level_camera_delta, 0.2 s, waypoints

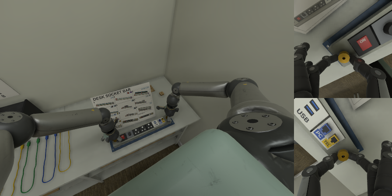R 161 776 454, 0 100 5, 9 -5 99, 19, tips 0 -19 145, 23 86 142, 0 17 146, -23 78 145. L -220 775 278, -4 100 1, 96 5 -27, 21, tips 0 22 145, 23 -78 145, 0 -16 146, -23 -78 145. Base. Head -30 50. Camera 839, 0 77 64, 100 0 0

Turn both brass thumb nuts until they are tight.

R499499500500494500487t500499500i500500500m500501500r500500500 L500499500500494500499t500501500i500500500m500499500r500500500 B500500500
